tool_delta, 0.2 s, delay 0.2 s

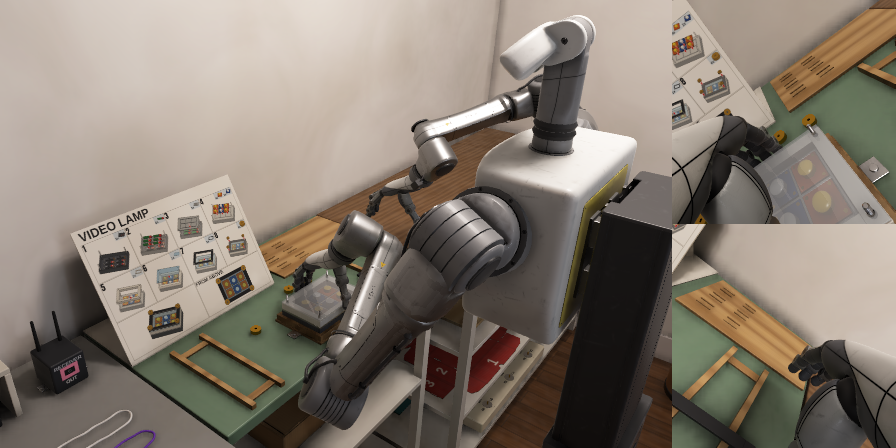R 159 712 1429, 0 100 0, -78 0 63, 104, tips 7 -23 126, 25 126 127, 7 126 127, -11 127 123. L -17 777 1179, 3 100 1, 78 -2 -63, 104, tips 8 14 131, 25 -117 132, 7 -117 133, -11 -117 130. Base. Camera 830, 0 45 89, 100 -1 0

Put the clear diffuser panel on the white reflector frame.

R564459558499500502500t500500500i500500500m500501500r500501500 L488500483t499507496i500494496m500494496r500493495 B500500500
